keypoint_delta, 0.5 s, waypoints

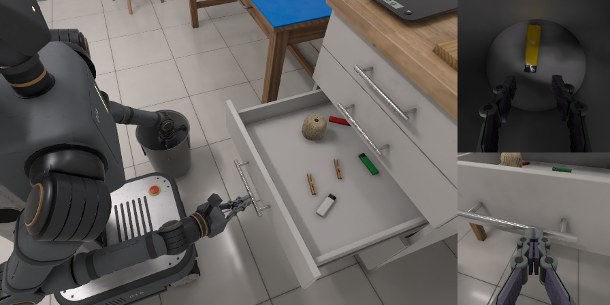R 44 739 360, 77 31 56, 59 0 -81, 0. L -285 1155 836, 0 100 0, 60 0 -80, 50. Camera 1235, 0 81 58, 100 0 0

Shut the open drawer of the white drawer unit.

R551499518501501500501501500 L507374495500499500500500500
